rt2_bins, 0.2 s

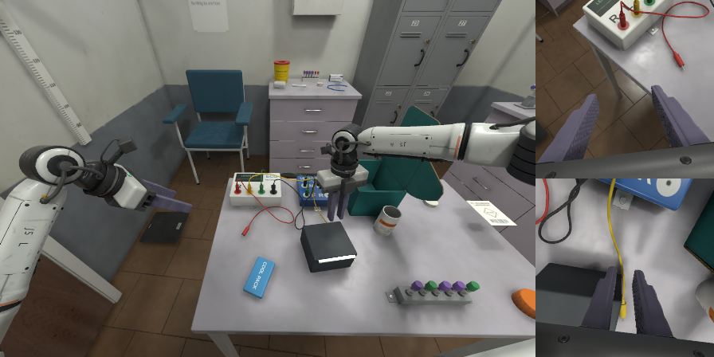R 480 -335 68, -13 -4 -99, -6 -100 5, 21. L 576 120 163, 34 -48 -81, -82 -57 0, 70. Base. Camera 152 -22 558, 74 -20 -65, -26 -96 0

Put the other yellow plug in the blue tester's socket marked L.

0 126 128 121 137 141 129 212 128 128 128 128 128 128 116 128 128 128
